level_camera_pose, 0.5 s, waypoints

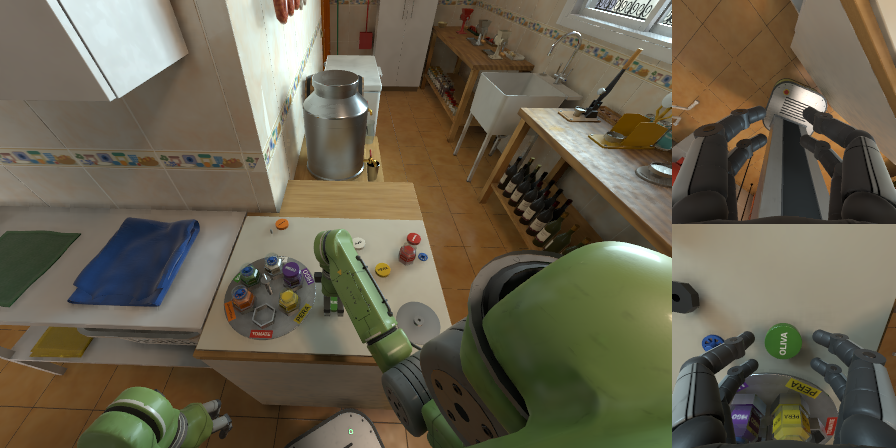R -5 710 351, 0 100 0, -2 0 -100, 64, tips 19 -40 146, 18 40 147, -18 40 146, -18 -40 146. L -263 665 26, 0 100 0, 67 0 74, 40, tips 18 28 147, 18 -28 146, -18 -28 146, -18 28 147. Base. Camera 764, 0 74 68, 100 0 0
R499678338500600500498500400064t500500500i500500500m500500500r500500500 L434666256500600500567500574040t500500500i500500500m500500500r500500500 B500500500

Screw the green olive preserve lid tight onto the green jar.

R499684338500600500498500400045t500510500i500490500m500490500r500510500 L434666257500600500567500574040 B500501500
